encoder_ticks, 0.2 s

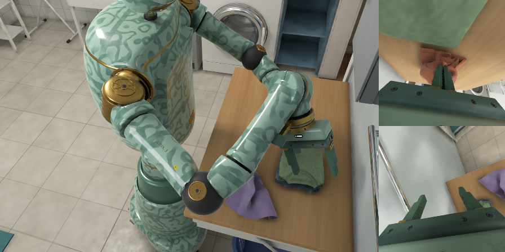R joints 78 38 -54 107 153 164 76, 538 -267 1151, 43 -31 -85, -85 18 -49, 80. L joints 66 1 -82 57 95 -137 17, 504 114 865, 0 55 -84, -100 1 1, 2. Torso joints 374. Base. Camera 416 -757 1790, -24 64 -73, 96 28 -6
2941,2483,1439,3265,3788,3919,2911,80,2799,2063,1110,2699,3132,488,2237,2,374,0,0,2048

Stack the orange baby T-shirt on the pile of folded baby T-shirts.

2940,2483,1439,3265,3788,3919,2911,80,2790,2047,1107,2668,3098,519,2210,0,374,0,0,2048
